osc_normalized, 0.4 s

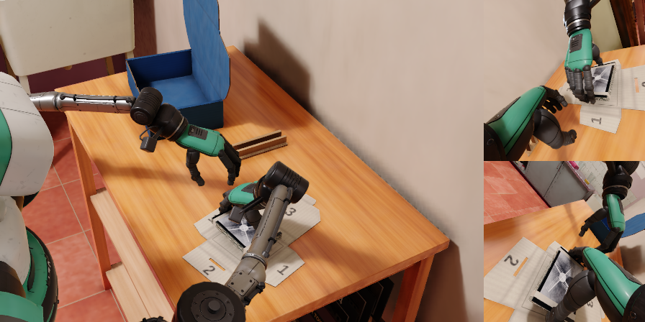R 500 169 43, 6 4 -100, -40 91 1, 96, tips 15 -19 120, 21 113 120, 4 111 123, -13 111 119, -28 104 102. L 470 296 80, 18 -7 -98, -91 36 -19, 51, tips 15 -14 124, 21 -79 125, 4 -79 125, -13 -79 121, -28 -82 109. Camera 238 -678 924, 22 75 -62, 96 -28 0

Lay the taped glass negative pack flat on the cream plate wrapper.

[0.013, -0.016, -0.031, -0.014, -0.080, 0.097, -1.00, -0.003, -0.008, 0.000, 0.000, 0.000, 0.000, 0.000, 0.000, 0.000, 0.000, 0.000, 0.000, 0.000, 0.000, 0.000, -0.002, 0.001, -0.001, 0.000, 0.000, 0.000, -0.05, 0.000, 0.000, 0.000, 0.000, 0.000, 0.000, 0.000, 0.000, 0.000, 0.000, 0.000, 0.000, 0.000, 0.000, 0.000]
